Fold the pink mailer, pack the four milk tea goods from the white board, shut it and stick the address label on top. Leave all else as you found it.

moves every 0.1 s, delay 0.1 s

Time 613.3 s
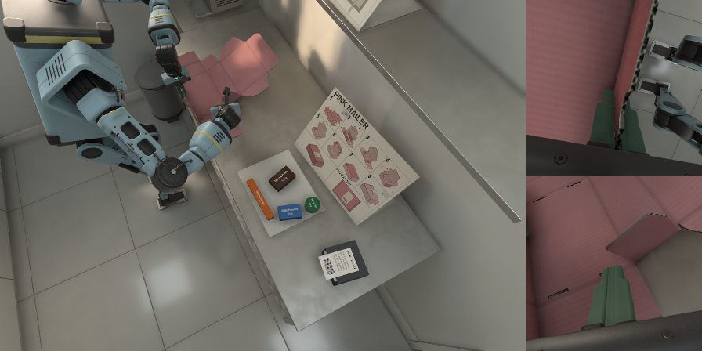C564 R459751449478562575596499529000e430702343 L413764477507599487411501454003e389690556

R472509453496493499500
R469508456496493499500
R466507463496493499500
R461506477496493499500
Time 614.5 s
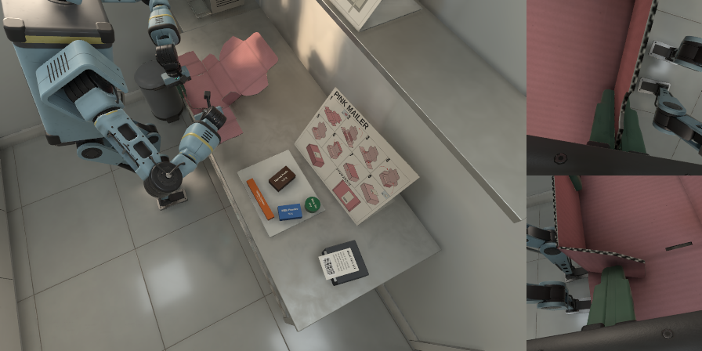C564 R442756451467571563589500546000e429706346 L413764477507599488411501454003e389690556

R478501531
R471500521
R471500512
R476500505
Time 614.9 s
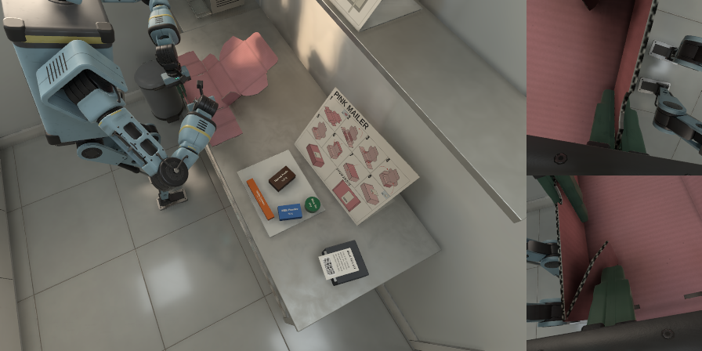C564 R431756461468571563589500546000e429711351 L413764477507599488411501454003e389690556

R489500500
R509500498
R523500496
R529500491
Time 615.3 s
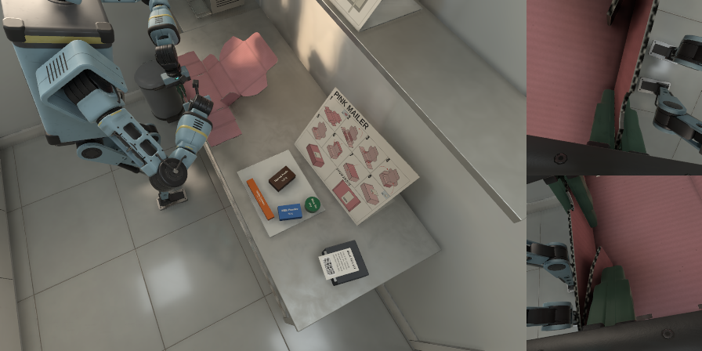C564 R433756460468571563589500546000e429711351 L413764477507599488411501455003e389690556

R526500483
R522499477
R516500477
R508500487
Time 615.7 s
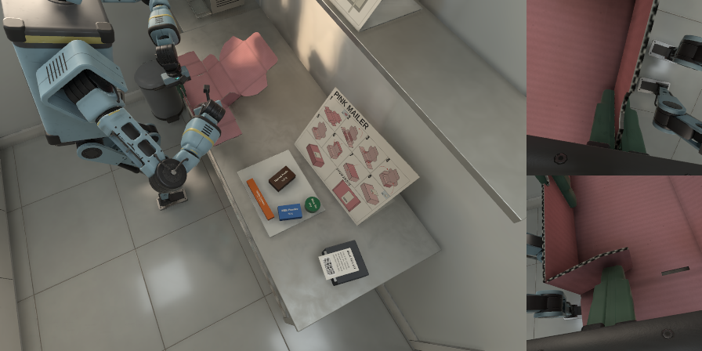C564 R442755451468571563589500546000e429706346 L413765477507599488411501454003e389690556

hold
hold
hold
hold
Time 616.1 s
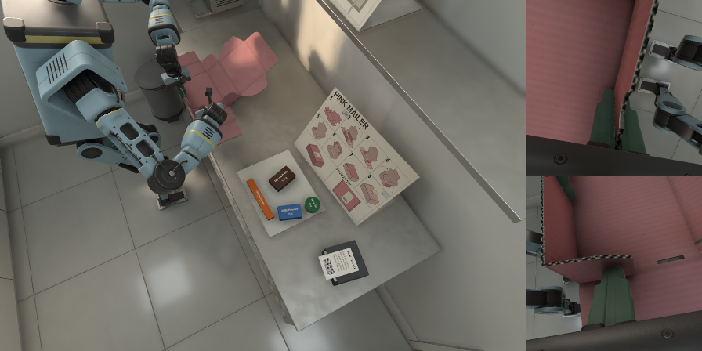C564 R443756450467571563589500546000e429706346 L413765477507599488411501454003e389690556

R519501491503502501540
R539501481506504502540
R547501477507505503540
R546501477507504503540
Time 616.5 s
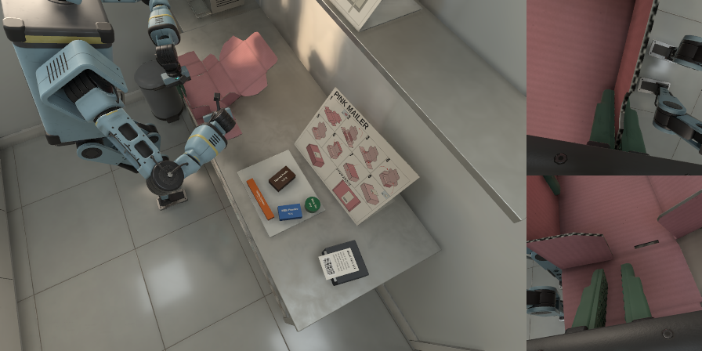C564 R454756445468566568590500543023e429704344 L413764477507599488411501454003e389690556

R545501478507504503540
R546501478508505503540
R546501478507505502540
R546501477507505502536
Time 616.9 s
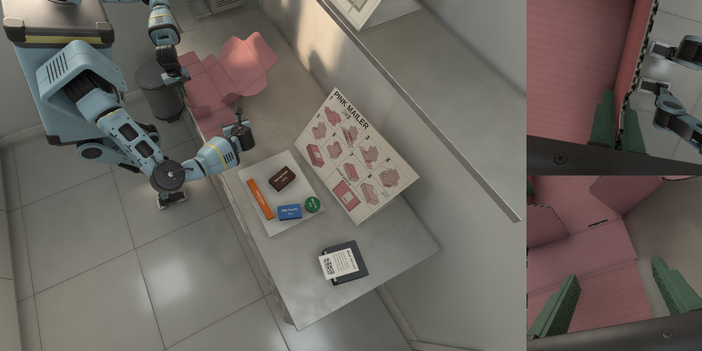C564 R476756434470556578593500536088e431707348 L413765477507599488411501454003e389690556

R546501477507504503500
R542502479506504503500 L500500500
R525501488504503501500 L500496501496500498500
R508501496 L499492502492500496500
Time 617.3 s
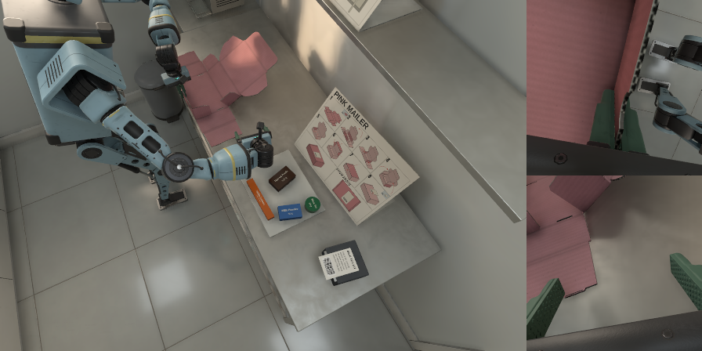C564 R493757426473547584595500531110e436709357 L413764477508599486411501454003e388690557

L498490501489501495500
L499491501489500495500
L500495501492500497500
hold
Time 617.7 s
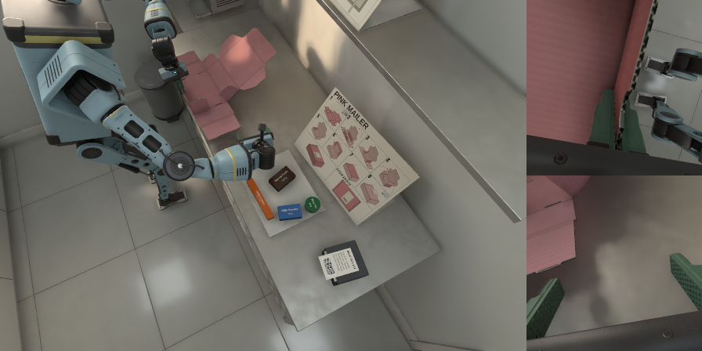C564 R493757426473547584595500531110e437709357 L413760478514596475411501455003e383690563

L500501499497500499500
hold
hold
R493501514501498502500
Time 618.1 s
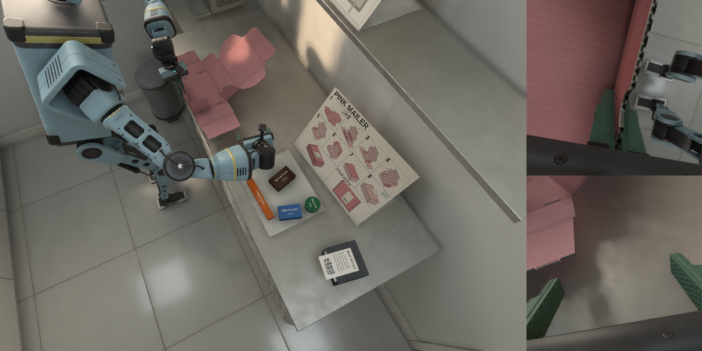C564 R493757426473547584595500531110e436709357 L413760478514596475411501455003e383690564

R486502528502496504500
R484503534502495505500
R485503531502495505500 L500501499498500500500
R488502523501497505500 L500505498502500502500e506498494
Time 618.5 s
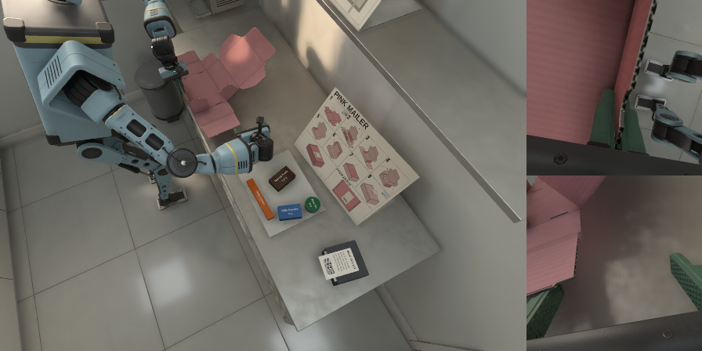C564 R487758438464543583593505537110e438712363 L412760479514596475411501454003e383690564

R492501518501498504500 L501508496506500504500
R496500513501499504500 L501510497509500505500
R494501514500499504500 L501510497508501505500
R491500521501498503500 L500506498505501504500
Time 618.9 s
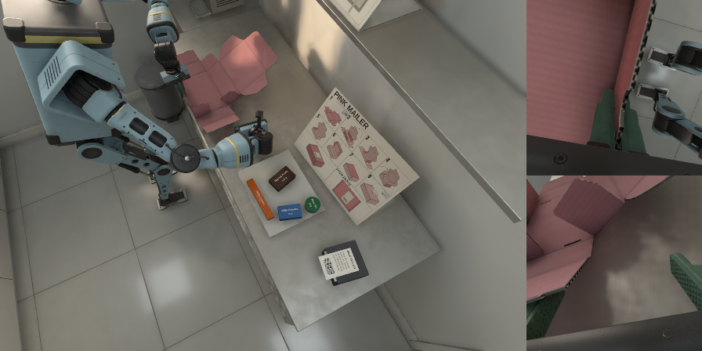C564 R483758445459540582591510540109e438714368 L413764477508599485411501454003e388690557

R488499529502495502500
R486500533502494501500 L499502501
R485501533502493501500
R483504531501492501500
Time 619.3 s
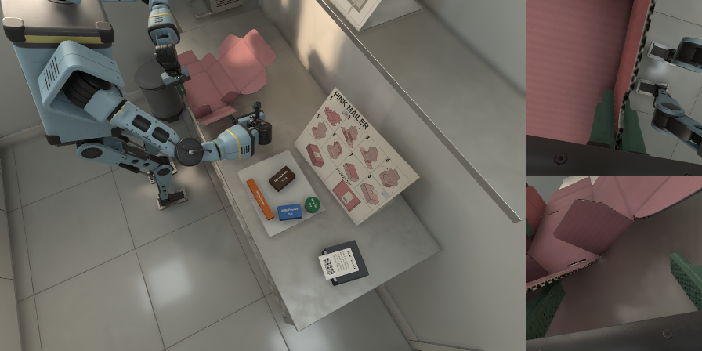C564 R479757455453536580588511547109e440715374 L412764477507599486412500453003e389690556

R484505530500492500500
R483506527500492499500
R485498519501493498500
R479493505503495498500
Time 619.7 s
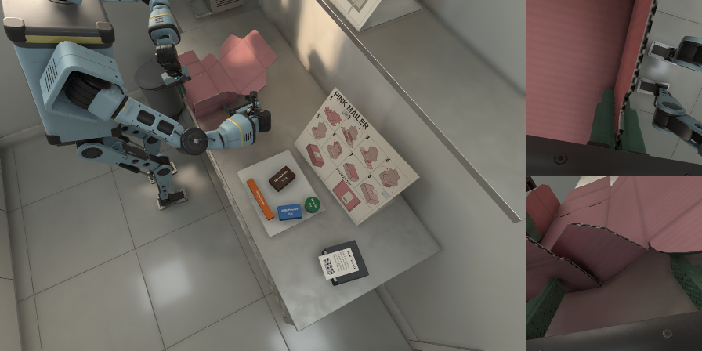C564 R471758468441535572579511560110e442716386 L413765477507599487411500454003e389690556

R474487493505498500500
R473483486502501504500
R474482486499502508500
R478482487497503512500
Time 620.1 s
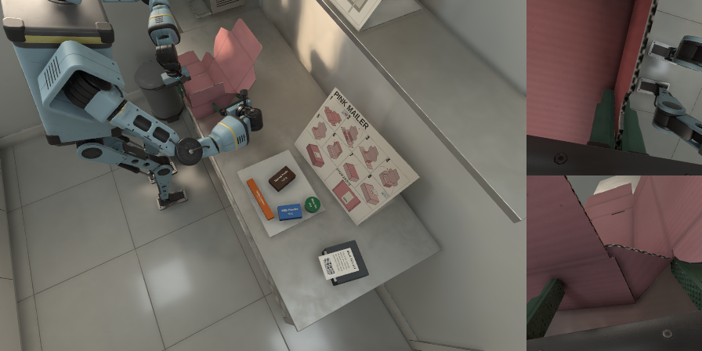C564 R461752464439531573579511561110e438718376 L413765477507599487411500454003e389690556

R482483490495504514500
R487484496495504514500
R489486503496503513500
R491493510499501507500
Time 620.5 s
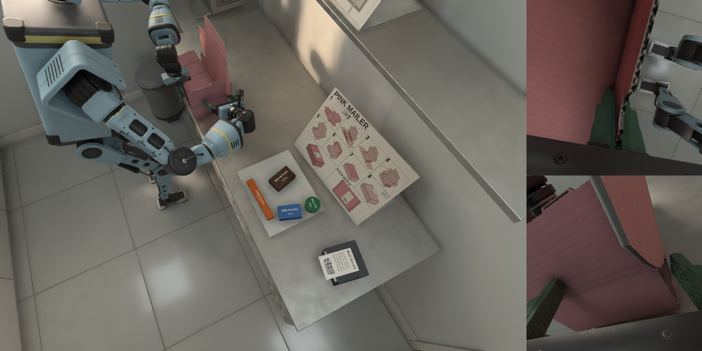C564 R454745461438524574578531555110e434718366 L413765477507599487411500455003e389690556

R491502514503500501500
R491509513506498495500e498506508
R492513511507497491500
R494517507507497489500
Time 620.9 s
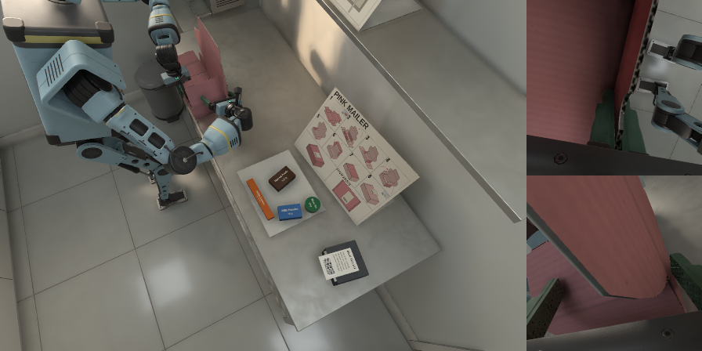C564 R451745466437521575577526558110e433719369 L413765477506599487411500454003e389690556

R497519503507498489500
R499514500504499493500
hold
R499512499500500496500
